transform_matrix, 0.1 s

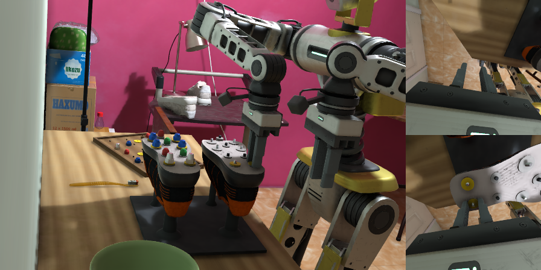R 318 105 984, 0 0 -100, -13 -99 0, 22. L 330 359 1047, 0 0 -100, -14 -99 0, 30. Base. Camera 892 1043 1350, -41 -87 -28, -91 39 12
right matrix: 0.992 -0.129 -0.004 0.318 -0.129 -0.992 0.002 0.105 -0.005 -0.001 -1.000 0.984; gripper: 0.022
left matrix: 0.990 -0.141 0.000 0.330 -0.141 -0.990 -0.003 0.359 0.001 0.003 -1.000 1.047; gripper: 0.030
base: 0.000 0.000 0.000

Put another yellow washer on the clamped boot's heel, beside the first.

right matrix: 0.992 -0.129 -0.004 0.318 -0.129 -0.992 0.003 0.105 -0.004 -0.002 -1.000 0.984; gripper: 0.017
left matrix: 0.990 -0.141 0.001 0.330 -0.141 -0.990 -0.003 0.359 0.001 0.003 -1.000 1.047
